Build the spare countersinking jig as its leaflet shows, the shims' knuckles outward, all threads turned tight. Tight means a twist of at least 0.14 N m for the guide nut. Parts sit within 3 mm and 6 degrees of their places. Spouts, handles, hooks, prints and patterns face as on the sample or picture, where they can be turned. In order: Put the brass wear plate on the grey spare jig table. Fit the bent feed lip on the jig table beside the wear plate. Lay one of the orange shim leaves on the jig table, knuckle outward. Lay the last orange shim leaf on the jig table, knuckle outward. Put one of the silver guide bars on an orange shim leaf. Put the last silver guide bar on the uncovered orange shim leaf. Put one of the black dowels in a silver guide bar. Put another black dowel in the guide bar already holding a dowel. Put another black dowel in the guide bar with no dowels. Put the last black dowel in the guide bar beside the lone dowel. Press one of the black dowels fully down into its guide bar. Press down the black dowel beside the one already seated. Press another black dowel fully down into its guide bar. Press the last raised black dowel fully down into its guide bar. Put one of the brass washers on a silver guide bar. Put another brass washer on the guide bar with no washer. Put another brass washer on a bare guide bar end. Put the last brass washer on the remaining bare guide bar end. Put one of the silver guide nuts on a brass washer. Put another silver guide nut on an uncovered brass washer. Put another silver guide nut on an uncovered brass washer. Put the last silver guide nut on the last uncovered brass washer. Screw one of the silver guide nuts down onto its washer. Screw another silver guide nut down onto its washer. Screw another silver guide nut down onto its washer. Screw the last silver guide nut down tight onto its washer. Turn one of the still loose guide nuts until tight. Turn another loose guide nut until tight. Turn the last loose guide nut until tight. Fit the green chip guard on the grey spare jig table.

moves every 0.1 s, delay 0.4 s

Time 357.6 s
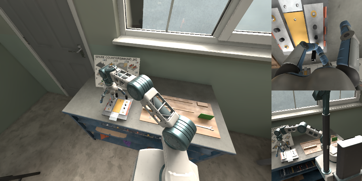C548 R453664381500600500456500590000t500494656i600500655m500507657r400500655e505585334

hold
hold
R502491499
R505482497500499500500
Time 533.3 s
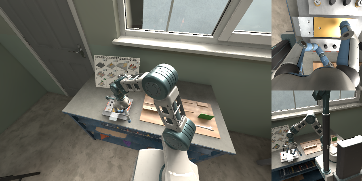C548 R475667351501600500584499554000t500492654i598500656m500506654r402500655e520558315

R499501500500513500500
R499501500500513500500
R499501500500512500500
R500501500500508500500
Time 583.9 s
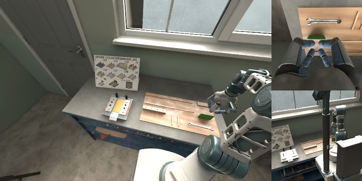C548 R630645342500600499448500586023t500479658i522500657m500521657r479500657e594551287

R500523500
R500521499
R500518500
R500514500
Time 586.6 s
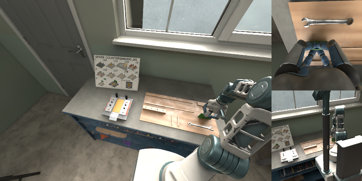C548 R630665342500600499450501586004t500489657i512500656m500512657r487500656e599555295

R459490512
R451493515
R447494516
R446495515
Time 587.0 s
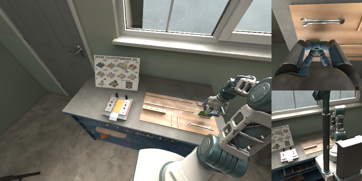C548 R623656344500600500450501586004t500489657i512500656m500512657r487500656e593552291

R446495515
R447495516e483499505
R447495516e484499506
R447495515
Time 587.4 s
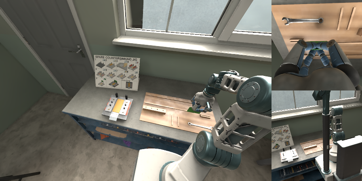C548 R605654349501600499450501587004t500489657i512500656m500512657r487500656e586550292

R446495515
R446495516
R447495516
R447495516
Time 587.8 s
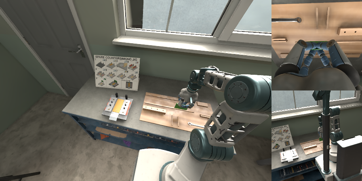C548 R579652356501600499450501587004t500489657i512500656m500512657r487500656e575549295

R447495515
R447494515501499500500
R447494515
R446495516
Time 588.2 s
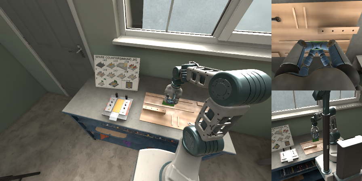C548 R556650363500600499450501587004t500489657i512500656m500512657r487500656e566550301

R446495516
R447495515
R447495515
R447495516
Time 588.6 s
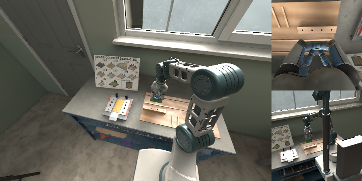C548 R536648369501600500449501586004t500489657i512500656m500512657r487500656e558550306

R447495516
R447495515
R447495515
R447495515
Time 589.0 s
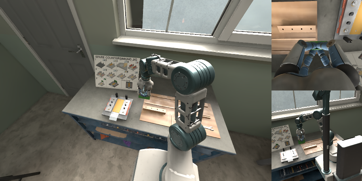C548 R513646375501600500449501586004t500489657i512500656m500512657r487500656e545553315

R448496515
R453498513
R461501511
R474505508501499501500
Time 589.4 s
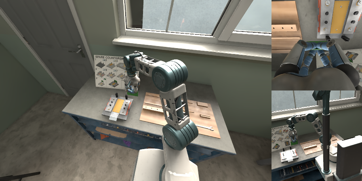C548 R491644382501600499449501586004t500489657i512500656m500512657r487500656e530558323

R485508505
R493506503
hold
hold
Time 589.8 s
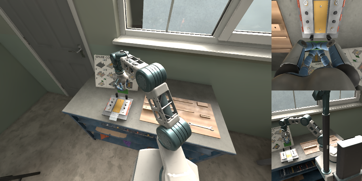C548 R471644387501600499449501586004t500489657i512500656m500512657r487500656e514567330

hold
hold
hold
hold
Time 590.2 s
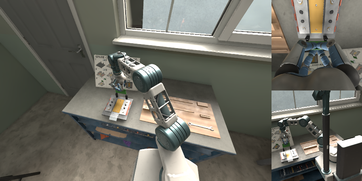C548 R469646388500600500448500586004t500489657i512500656m500512657r487500656e512569331

R501500499501501500500
R501502498501502499500
R500504497501502499500
R499505498
R500505500501501500500
R501505500
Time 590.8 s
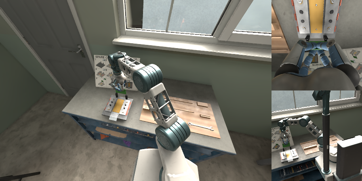C548 R469646388500600501449499586004t500489657i512500656m500512657r487500656e512568330

R501505500
R500505500
R500505500
R500506499
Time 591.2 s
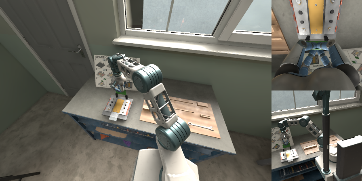C548 R469648387501600502451499587004t500489657i512500656m500512657r487500656e512568330

R500506499
R500505500
R500505500
R500505500
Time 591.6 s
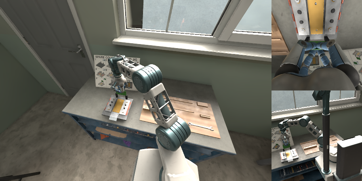C548 R469650388501600502451499587004t500489657i512500656m500512657r487500656e511568330

R500505500
R500505500
R500505499
R500504499
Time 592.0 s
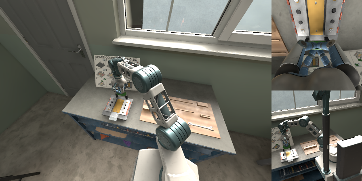C548 R469653387501600502451499587004t500489657i512500656m500512657r487500656e511569331

hold
hold
Rt500509495i485499491m500484491r515499492
Rt500505498i492500496m500492496r507500496
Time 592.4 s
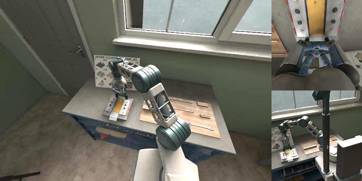C548 R469656387501600502451499587004t500489657i512500656m500512657r487500656e511570331

Rt500499500i501500500m500501500r499500500
Rt500498500i502500500m500502500r498500500
Rt500496500i504500500m500504500r496500500
Rt500493500i507500500m500506500r493500500
Rt500491500i508500500m500507500r492500500
Rt500495501i505500501r493500501
Rm500502501r499500501
hold
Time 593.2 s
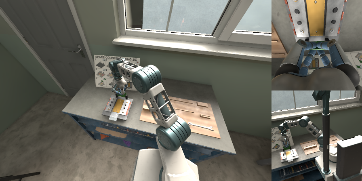C548 R469656387501600502451499587010t500486657i515500657m500515657r484500657e511570331

hold
hold
Rt500499500m500501500
R501496500t500487500i512500500m500513500r488500500
R500493500t500475500i524500500m500525500r476500500
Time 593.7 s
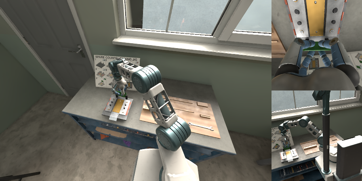C548 R469656387501600502451499587022t500480658i521500658m500521658r479500657e511570331

R500490500t500466500i535500500m500534500r465500500
R500488500t500465500i537500500m500537500r463500500
R500487500t500476499i527500499m500527499
R500488498t500487499m500516499
R499490493
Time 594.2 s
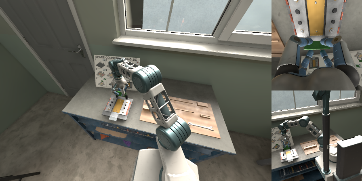C548 R469654387501600502451499587053t500463658i535500658m500535658r465500658e511569331

R497491488
R496492483499500500500
R495494479
R494495476
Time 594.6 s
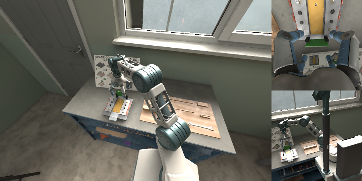C548 R469649387501600502451499587113t500434658i565500657m500566658r435500658e512568330

R493495474
R493495474499500500500
R494496475
R495497478e506495491
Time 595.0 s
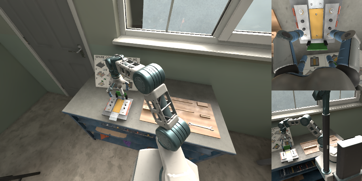C548 R467646379501600501451499587114t500433657i567500657m500567658r434500658e512564326

R496497480e506496492
R497497484499500501500e503496493
R496498486
R497499489
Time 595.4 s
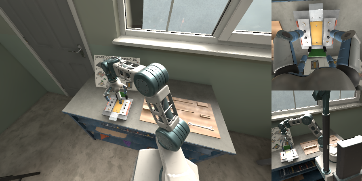C548 R464644368501600501451500587114t500433657i567500657m500567658r434500658e514560319

R499499493
R499499496
hold
hold
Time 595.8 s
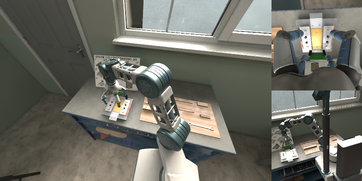C548 R463643361500600500451500587114t500433657i567500657m500567658r434500658e516558315

hold
hold
hold
hold
